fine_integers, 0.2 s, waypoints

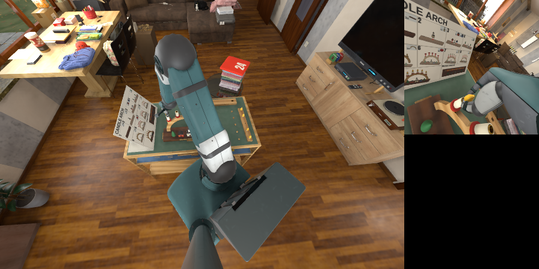R 575 -42 1002, 0 0 -100, 99 -11 0, 8, tips 16 30 124, 15 61 125, 7 45 69. Base. Camera -9 131 1709, 38 -31 -87, -63 -77 0
57514,-4235,100234,-23438,-20916,-25,840,1643,2970,12389,1539,6143,12539,661,4475,6938,0,0,0

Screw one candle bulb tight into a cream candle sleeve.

57514,-4253,100239,-23431,-20916,-33,1079,888,2920,12393,2144,6234,12542,660,4466,6850,4,0,4
